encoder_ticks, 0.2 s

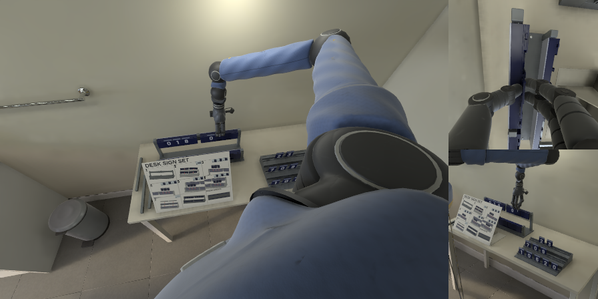R joints 82 64 -103 98 -71 -3 -26, 680 -508 191, -4 5 -100, -86 51 6, 1, tips 0 -13 176, 15 11 178, -15 11 178. Torso joints 882. Base. Head -41 52. Camera 114 -59 951, 46 -40 -79, -65 -76 0
2976,2775,881,3158,1240,2015,1751,1,0,-13,176,15,11,178,-15,11,178,882,0,0,2048,1583,2638

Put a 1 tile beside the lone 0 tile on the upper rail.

2976,2776,882,3159,1242,2014,1751,7,0,-17,176,15,15,178,-15,15,178,882,0,0,2048,1585,2638
